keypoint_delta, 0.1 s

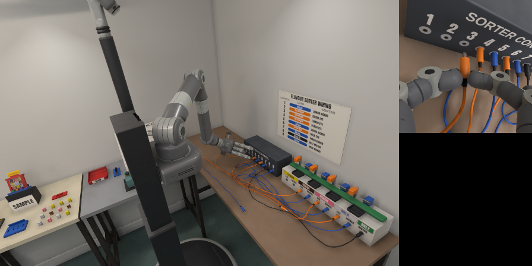R 186 803 1202, 81 59 7, 40 -45 -80, 5, tips 0 -16 158, 30 95 176, 0 13 160, -30 94 176. Base. Camera 882, -6 45 89, 99 14 0

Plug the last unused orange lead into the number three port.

R515523507502501468494505475t500506497i500500500m500490495 B500500500
